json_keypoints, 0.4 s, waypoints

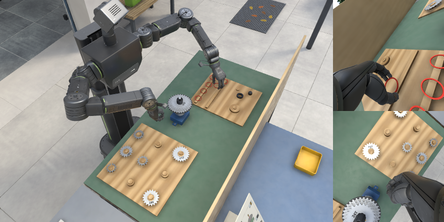R 453 -42 197, -2 82 -57, 1 -57 -82, 1, tips 18 56 92, 17 69 106, 3 70 106, -8 27 57, -17 28 51. L 482 392 68, 2 -1 -100, -96 27 -2, 37, tips 13 -15 104, 20 -64 105, 5 -64 105, -8 -34 51, -18 -33 46. Base. Camera 1067 -626 1259, -45 44 -78, 74 67 -4
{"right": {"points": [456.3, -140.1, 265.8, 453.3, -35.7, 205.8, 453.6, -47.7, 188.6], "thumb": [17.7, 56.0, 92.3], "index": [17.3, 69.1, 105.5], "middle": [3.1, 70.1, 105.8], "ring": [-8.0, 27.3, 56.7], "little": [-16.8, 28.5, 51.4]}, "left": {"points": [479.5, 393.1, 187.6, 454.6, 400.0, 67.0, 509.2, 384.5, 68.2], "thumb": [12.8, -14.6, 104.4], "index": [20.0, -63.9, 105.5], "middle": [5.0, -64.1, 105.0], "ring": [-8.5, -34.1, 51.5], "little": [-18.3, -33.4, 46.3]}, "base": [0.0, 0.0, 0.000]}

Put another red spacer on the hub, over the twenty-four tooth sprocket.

{"right": {"points": [456.4, -140.3, 265.7, 453.4, -36.0, 205.5, 453.6, -47.7, 188.8], "thumb": [18.0, 55.6, 92.5], "index": [18.1, 69.0, 104.8], "middle": [3.1, 69.9, 105.7], "ring": [-7.8, 27.0, 57.4], "little": [-15.6, 28.4, 51.8]}, "left": {"points": [462.9, 247.8, 281.1, 445.5, 260.8, 161.2, 475.8, 231.8, 161.0], "thumb": [12.8, -19.5, 103.7], "index": [19.9, -62.3, 105.3], "middle": [5.0, -60.8, 104.2], "ring": [-8.6, -34.3, 51.8], "little": [-17.8, -33.3, 46.8]}}
